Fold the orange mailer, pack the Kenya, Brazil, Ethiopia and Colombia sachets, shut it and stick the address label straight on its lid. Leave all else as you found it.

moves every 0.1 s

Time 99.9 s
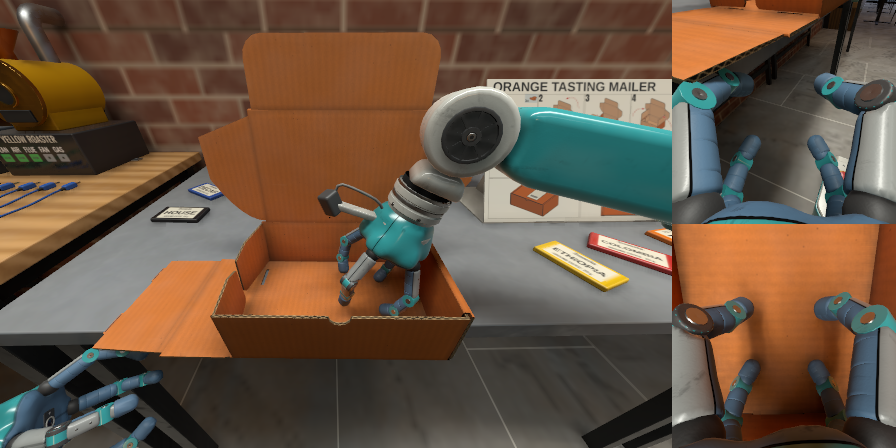C533 R510560304466594500567524570065t500461623i538500623m500539623r461500623e595518279 L441578279590510543537430439064t500539623i539500623m500462623r461500623e394540192 E500533

Rm500506501 L502474500500500499500
L502470500501500498500
L505466500501500498500
L510465500501501498500
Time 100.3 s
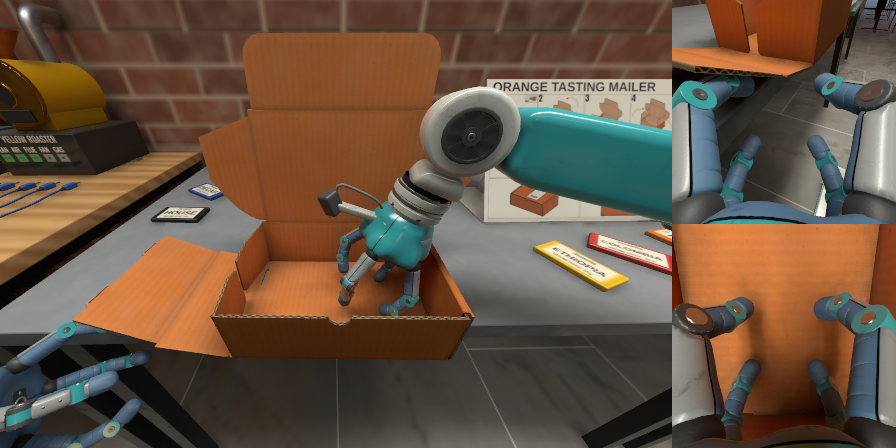C533 R510560304466594500567524570065t500461623i538500623m500539623r461500623e595518279 L443565279590508543536430438064t500539623i538500623m500462623r461500623e391537188 E500533

L514467502501503498500
L516470507501505498500
Rm500506502r484500502 L518473517501512497500
L518478525501519498500
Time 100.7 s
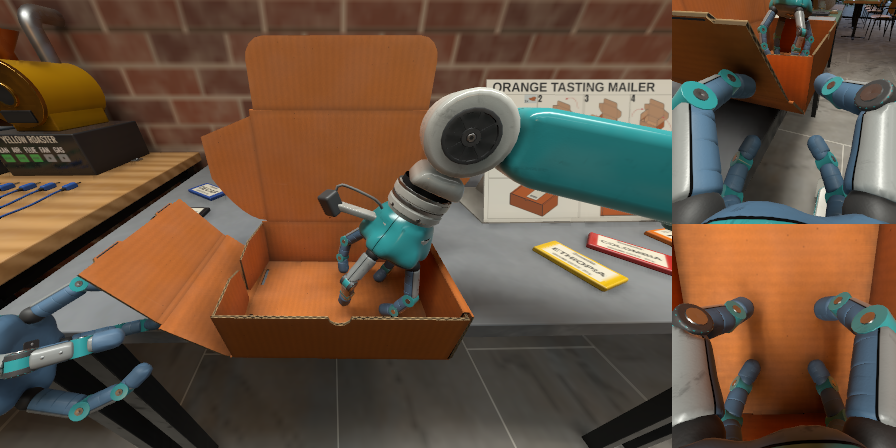C533 R510560305466594501567524570065t500461623i538500623m500539623r461500623e595518279 L450553284595504530525430433064t500539623i537500623m500462623r461500623e387537195 E500533

L517482528501521498500i503500501
L517485526500520498500
Rm500505501 L518488521500517499500i504500501
Rm500505501 L517491517500513499500i504500500
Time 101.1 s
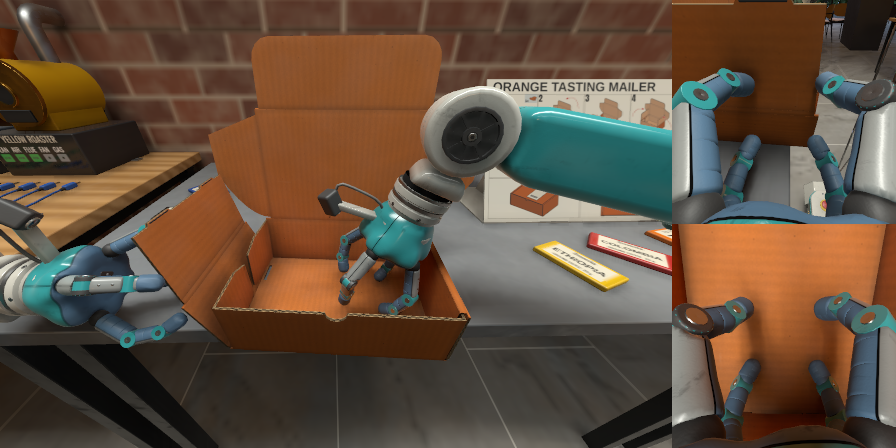C533 R510560305466594501567523570066t500461623i538500623m500541623r462500623e595518279 L457547293600502503503430429065t500540624i539500624m500462623r461500623e385538220 E500533

Rr483500501 L517493510500507499500
Rm500503501 L515495504i500500499
L509497501t500497499i498500500
Rm500502501 L503498501
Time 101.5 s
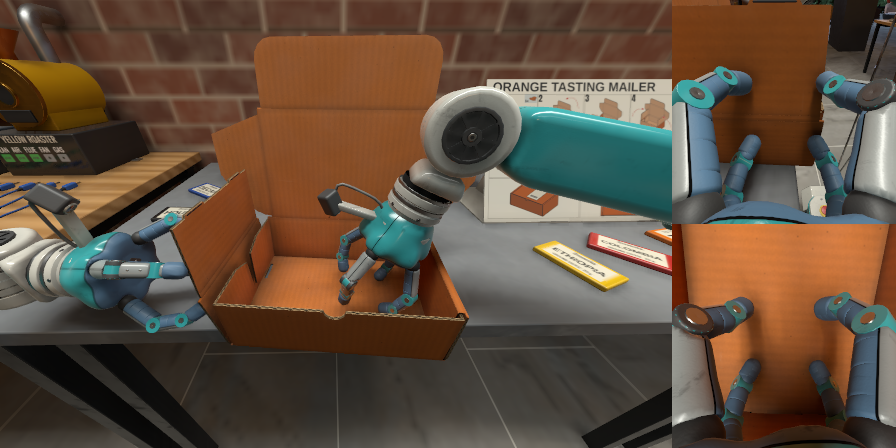C533 R510560305466594501567523570067t500461623i538500623m500541623r462500623e595518279 L462546295600501498500430429065t500540623i540500623m500462623r461500623e387539227 E500533

hold
Rm500501501r482500501
Lt500497500
Rm500500501 Lt500496500
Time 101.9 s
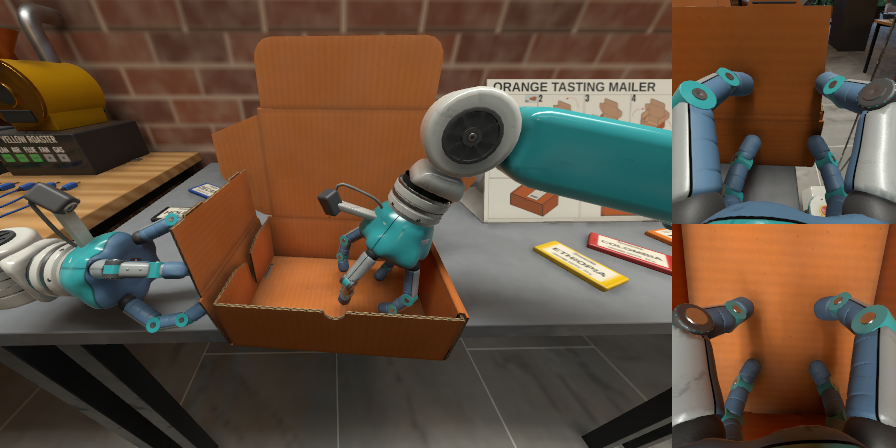C533 R510560305466594501567523570067t500461623i538500623m500541623r462500623e595518279 L462546295600501498500430429065t500540623i539500623m500462623r461500623e387539227 E500533

hold
Rm500499501
Rr482500500 L504498504500501505500
Rm500498501r481500500 L510497509500504514500
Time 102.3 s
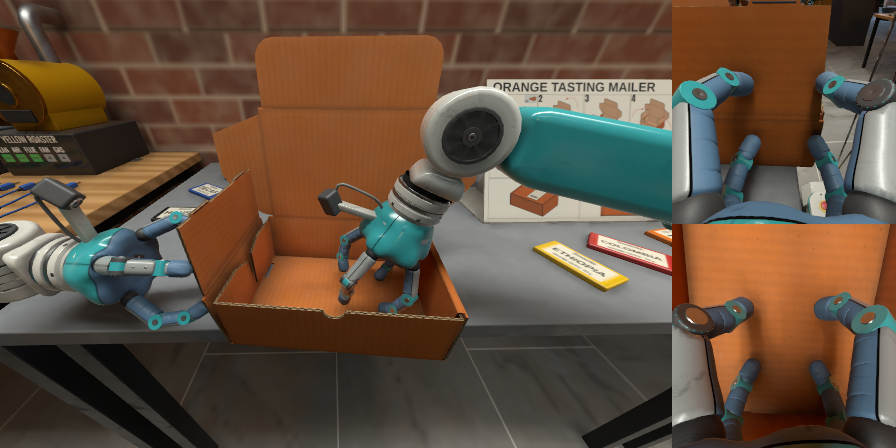C533 R510560305466594502567523570067t500461623i538500623m500541623r461500623e595518279 L464545296600507496502430429065t500540623i539500623m500462623r461500623e387539229 E500533

L513496509501504523500t500495499
Rm500497501 L512497505501502530500
L510499501502500533500t500494499
Rm500497500 L510502500502499534500t500494499
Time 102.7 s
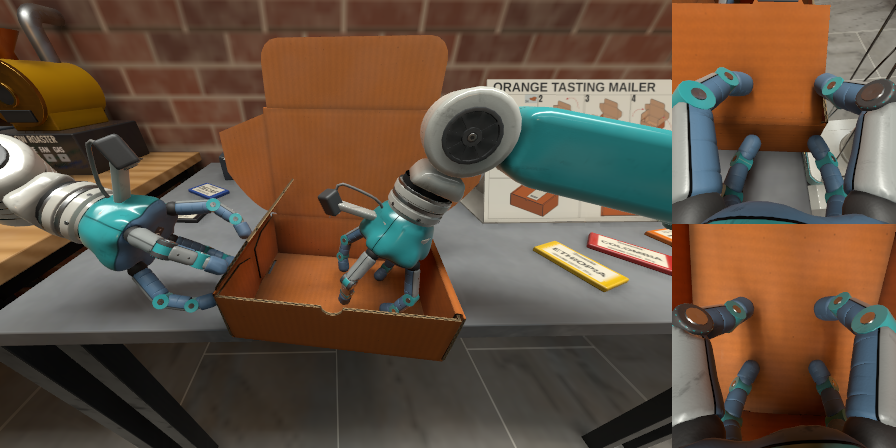C533 R510560305466594502567523570066t500461623i538500623m500540624r460500623e595518279 L468545297587549493529439426063t500538623i539500623m500461623r461500623e378527242 E500533

Rr484500501 L510505499502499533500
Rm500496500 L509508499502499530500
L507512500502499525500
Rr484500501 L506515500502499522500t500499500
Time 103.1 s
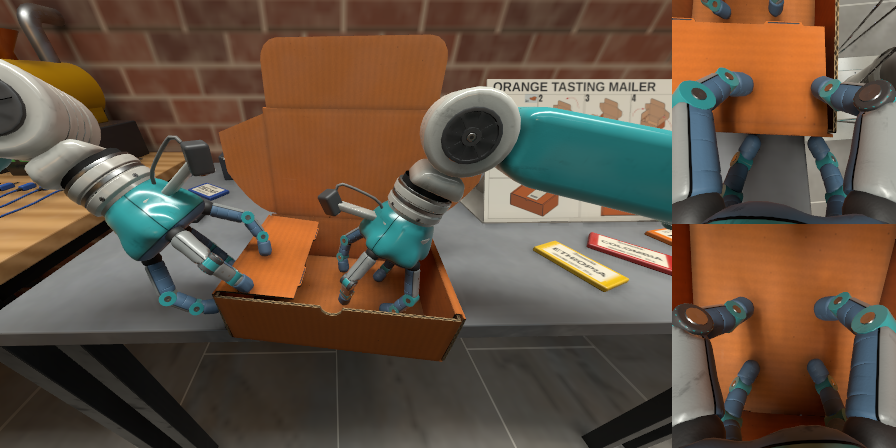C533 R510560305466594501567524570064t500461623i538500623m500538623r460500623e595518279 L470550297559581497552459425061t500536622i539500623m500461623r461500623e379518258 E500533

L505516499501500521500
L504513499501500520500t500501500i499500500
L502511499501500520500t500501501
Rm500499500r484500502 L502511498501500520500t500502501
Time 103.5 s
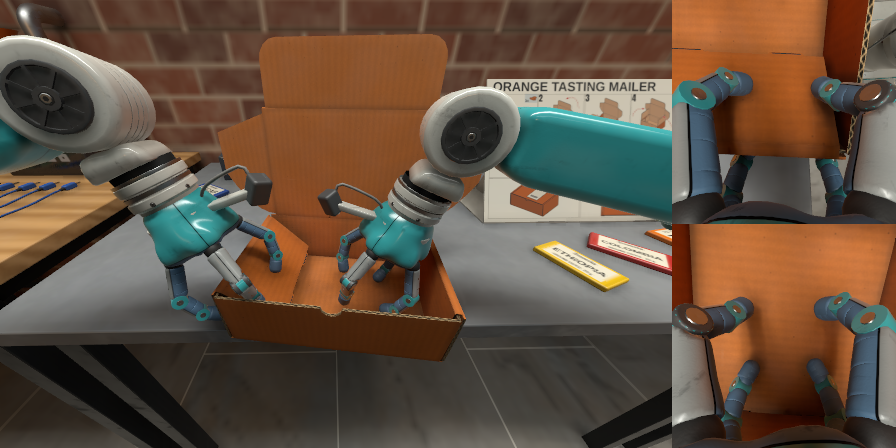C533 R510560305466594501567524570063t500461623i538500623m500538623r460500623e595518279 L471555298533594499562477425061t500536623i539500623m500461623r461500623e387515269 E500533

Rr485500502 L502512497501500520500
L502513497501501520500t500502501
Rm500501500 L501510497502501516500t500502500
L500506497t500502500i498500500
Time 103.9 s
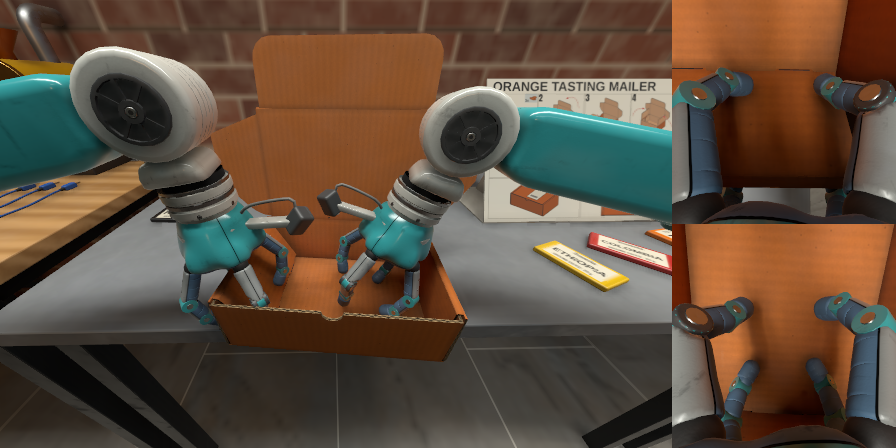C533 R510560304466594500567525570062t500461623i538500623m500536623r460500623e594518279 L471559298509600500566494425063t500538623i539500623m500461623r461500623e397514277 E500533

Rm500502500
L500502497
Rm500503500r486500502 L500502497500501501500i499500500
hold
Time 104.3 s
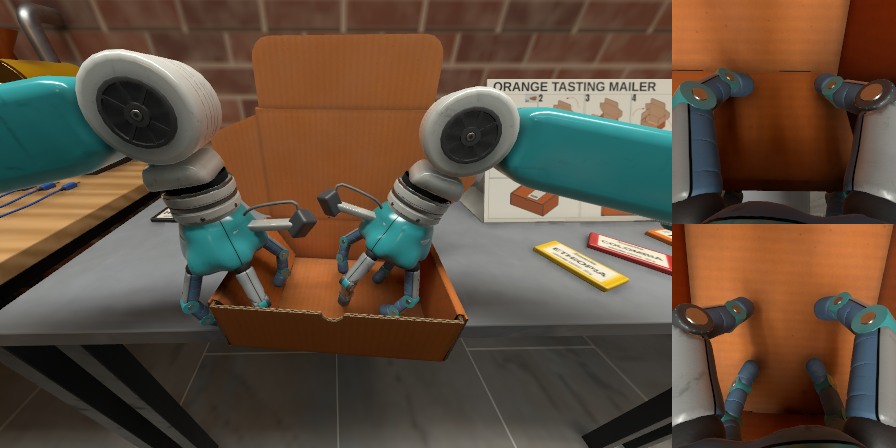C533 R510560304466594500567525570063t500461623i538500623m500537623r460500623e595518279 L471559298509600500566494425064t500539623i538500623m500461623r461500623e398514278 E500533

hold
Rm500503501 L498501497t500499500m500505500r505500500
Rr486500503 L496501498
Rm500504501 L495502498m500505500r505500500
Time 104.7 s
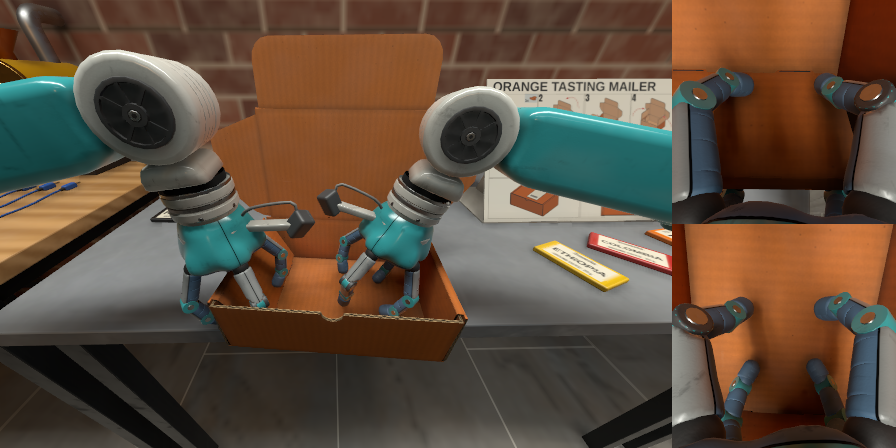C533 R510560304466594500567525570063t500461623i538500623m500538623r461500623e594518279 L471559298508600500566495425060t500539623i539500623m500465623r465500623e398514277 E500533

L496501498m500505500r505500500
Rr486500502 Lm500505500r505500500
Lm500505500r505500500
Lm500505500r505500500
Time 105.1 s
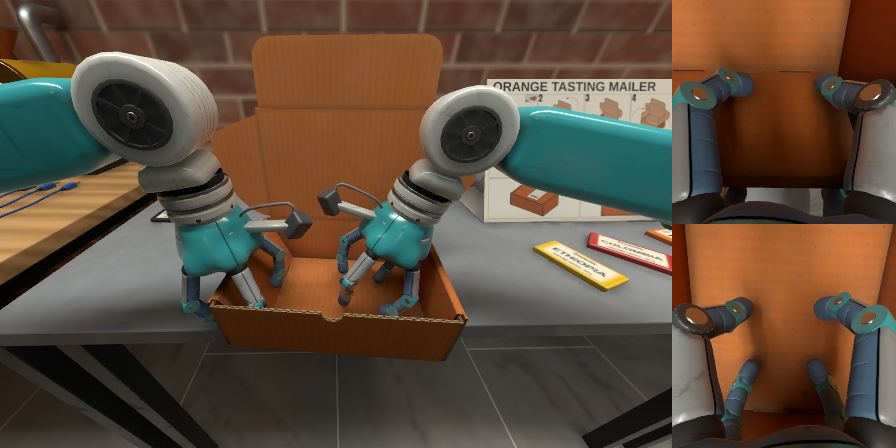C533 R510560304466594500567525570064t500461623i538500623m500538623r461500623e594518279 L470559298508600500566495425055t500539624i539500623m500471623r470500623e397514277 E500533

Rm500504500r487500502 Lm500505500r505500500
Lm500505500r505500500
Lm500505500r505500500
L498500498500501497500m500505500r505500500
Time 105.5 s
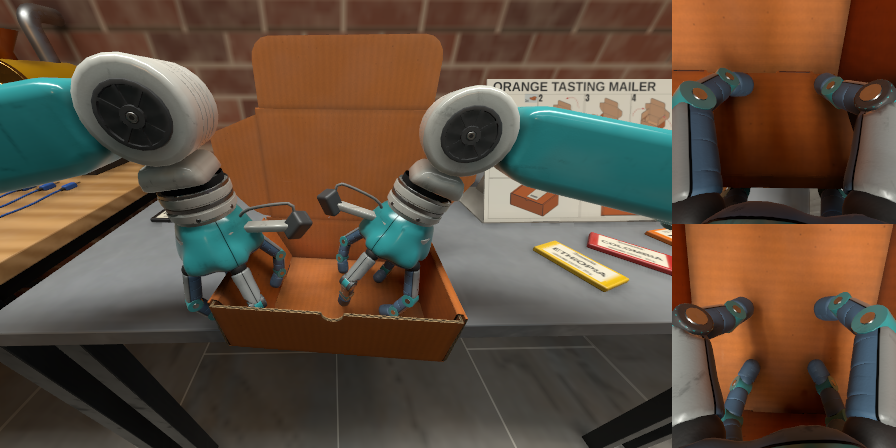C533 R510560304466594500567525570065t500461623i538500623m500539623r461500623e594518279 L470559298508600500566495425049t500539624i539500623m500476623r475500623e397514277 E500533

L498500498499501495500m500505500r505500500
L498499498499501494500t500494498i492500498m500507497r507500497
L498498498500501493500t500482495i474500492m500521489r521500489
L499499498500501493500t500472489i461500483m500533478r533500478
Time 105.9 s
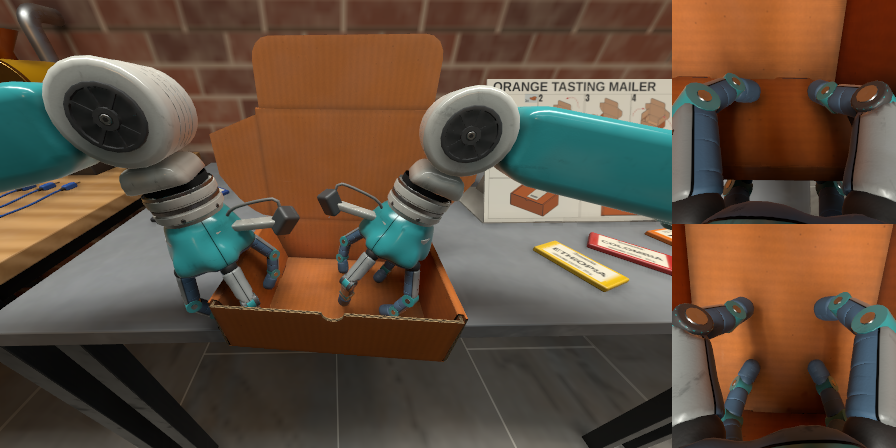C533 R510560304466594500567524570065t500461623i538500623m500539623r461500623e595518279 L469560298517599500565489425035t500530622i531500621m500482621r482500621e393515274 E500533

L500498499499501493500t500474489i464500482m500533476r533500476
Rm500502501 L501498499499501493500
Rr488500502 L502497499500501492500t500481490i470500483
L504497499500501492500t500490494i481500488m500520484r520500485
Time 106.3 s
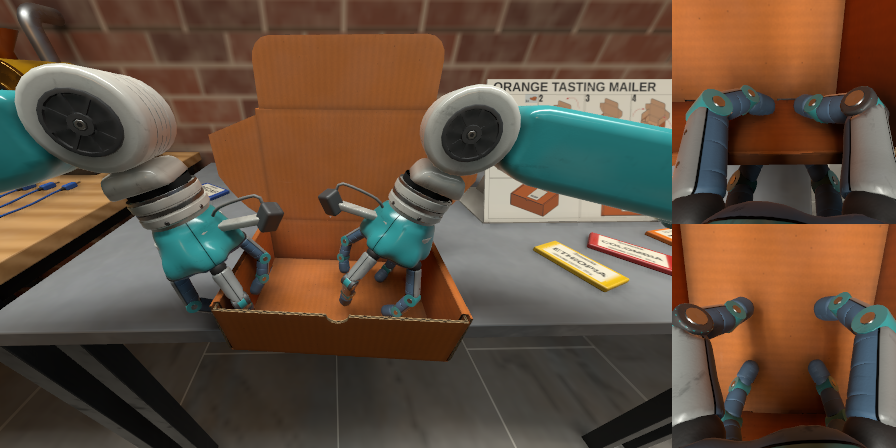C533 R510560304467594500567524570065t500461623i538500623m500540623r459500623e595518279 L468560297525597499564483425014t500519618i519500618m500492617r492500616e390515271 E500533

L504496500499500492500
Rr490500502 Lt500489494i480500488
Rr491500502
Rm500501501
Rm500501500r492500502
hold
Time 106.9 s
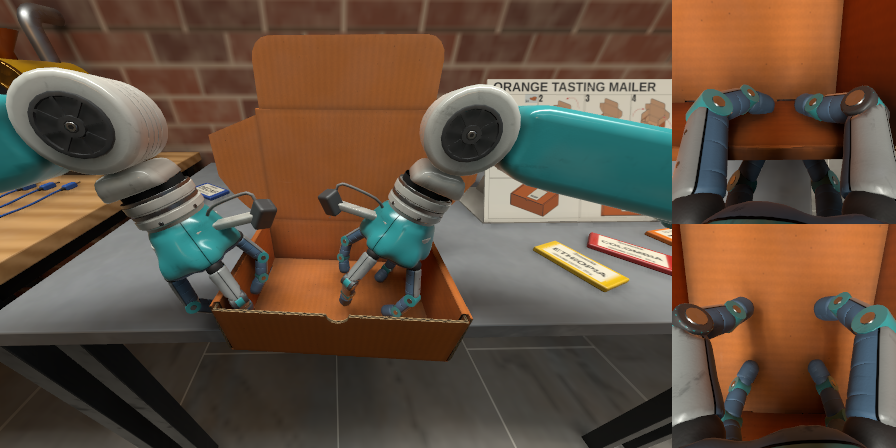C533 R510560304467594500567524570065t500461623i538500623m500540623r459500623e595518279 L468560297528596498563480425015t500520619i519500619m500492617r492500616e388516269 E500533

Rr493500502
R501507499m500501500 L505496500500501498500
R502498499501502501500m500500501 L507497499501500505500
R504487502501504501500m500499500r494500501 L508499501501498512500
R505476511 L506500510501498514500
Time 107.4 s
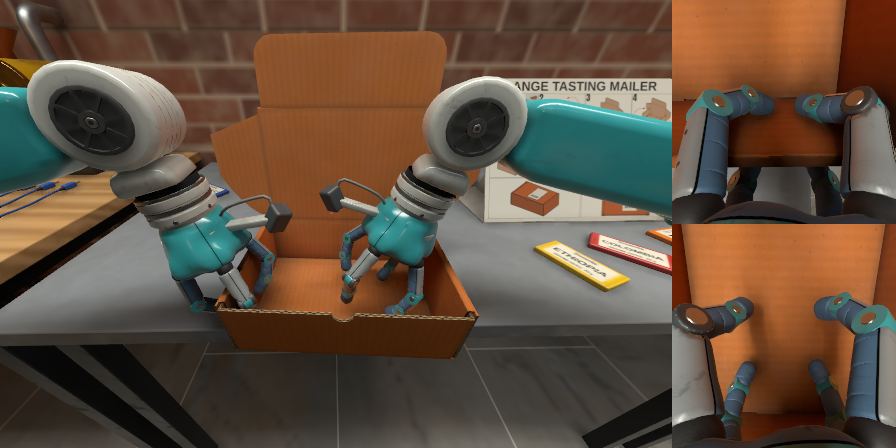C533 R511558304467594501569524568065t500461623i538500623m500540624r454500625e595517279 L470560298518598500566487426014t500519618i518500618m500492617r492500616e393515273 E500533

R505470521r505500499 L503501519501498512500t500492496i484500491m500517487r517500488
R505469530500499500500r507500499 L501502527500498510500t500495498i487500494m500514490r514500491
R505468536500498500500r507500499 L500502532500498507500t500496499i489500495m500513492r512500493
R505469537500498500500 L500502533500498504500t500494497i485500492m500516489r515500489
